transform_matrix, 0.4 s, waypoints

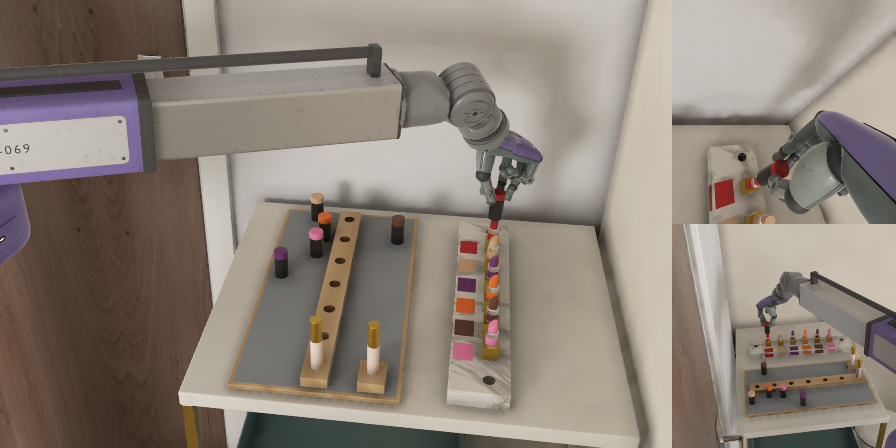R 695 582 951, 0 0 -100, 51 86 0, 13, tips 15 33 121, 23 61 123, 6 60 122, -8 29 64, -17 31 56. Base. Camera 874 -530 1619, -31 77 -55, 93 37 0
matrix: -0.860 0.509 0.000 0.695 0.509 0.860 0.003 0.582 0.002 0.002 -1.000 0.951; gripper: 0.013; thumb: 0.015 0.033 0.121; index: 0.023 0.061 0.123; middle: 0.006 0.060 0.122; ring: -0.008 0.029 0.064; little: -0.017 0.031 0.056
base: 0.000 0.000 0.000

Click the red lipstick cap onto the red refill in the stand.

matrix: -0.861 0.509 0.000 0.694 0.509 0.861 0.003 0.582 0.002 0.002 -1.000 0.927; gripper: 0.000; thumb: 0.018 0.059 0.109; index: 0.021 0.047 0.119; middle: 0.005 0.047 0.115; ring: -0.008 0.029 0.063; little: -0.017 0.031 0.057
